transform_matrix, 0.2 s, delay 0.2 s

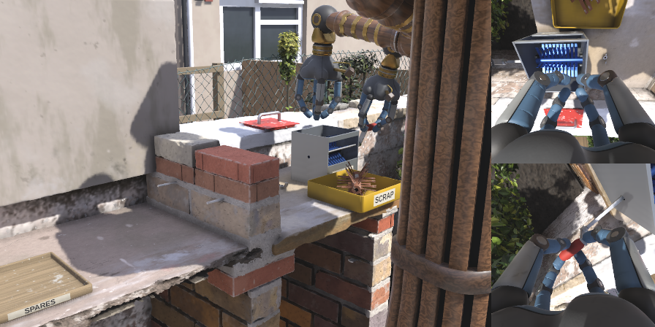R 633 -398 152, 27 5 -96, 93 24 28, 17, tips 0 -20 178, 39 -1 178, 0 16 179, -37 0 178. L 599 -136 223, 9 1 -100, -84 54 -7, 24, tips 0 22 179, 21 0 178, 0 -21 178, -21 0 178. Base. Camera -693 857 488, 84 -48 -25, -50 -87 -1
right matrix: -0.241 0.931 0.275 0.633 0.970 0.236 0.053 -0.398 -0.016 0.279 -0.960 0.152; gripper: 0.017; thumb: 0.000 -0.020 0.178; index: 0.039 -0.001 0.178; middle: 0.000 0.016 0.179; ring: -0.037 0.000 0.178
left matrix: -0.542 -0.836 0.091 0.599 -0.838 0.545 0.013 -0.136 -0.060 -0.069 -0.996 0.223; gripper: 0.024; thumb: 0.000 0.022 0.179; index: 0.021 0.000 0.178; middle: 0.000 -0.021 0.178; ring: -0.021 0.000 0.178
base: 0.000 0.000 0.000

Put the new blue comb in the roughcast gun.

right matrix: -0.242 0.967 0.080 0.641 0.970 0.242 0.007 -0.371 -0.012 0.079 -0.997 0.155; gripper: 0.002; thumb: 0.001 -0.005 0.169; index: 0.014 0.000 0.166; middle: 0.001 -0.012 0.160; ring: -0.015 0.001 0.169
left matrix: -0.511 -0.826 0.239 0.590 -0.842 0.537 0.056 -0.054 -0.174 -0.172 -0.969 0.195; gripper: 0.026; thumb: 0.000 0.023 0.179; index: 0.022 0.000 0.179; middle: 0.000 -0.023 0.179; ring: -0.022 0.000 0.179
